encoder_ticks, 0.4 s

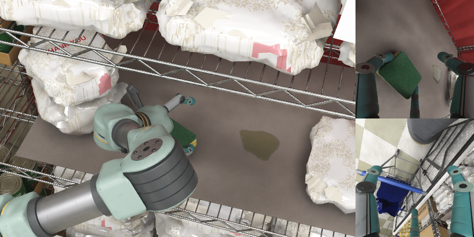R joints 123 -1 -87 69 -107 131 117, 447 69 231, 0 0 -100, 0 100 0, 142, tips 0 -82 147, 71 41 147, -71 41 147. L joints 120 14 103 131 -22 -68 90, 274 676 53, 33 69 -64, 28 58 77, 103, tips 0 62 147, 51 -29 147, -51 -29 146. Torso joints 407. Camera 530 -162 1080, -19 63 -75, 96 29 0
3449,2040,1064,2830,830,3535,3376,142,0,-82,147,71,41,147,-71,41,147,3412,2204,3218,3539,1798,1273,3073,103,0,62,147,51,-29,147,-51,-29,146,407

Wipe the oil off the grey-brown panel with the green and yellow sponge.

3449,2040,1064,2830,830,3535,3376,142,0,-82,147,71,41,147,-71,41,147,3411,2205,3219,3542,1802,1269,3070,84,0,52,147,35,-20,147,-35,-21,146,407
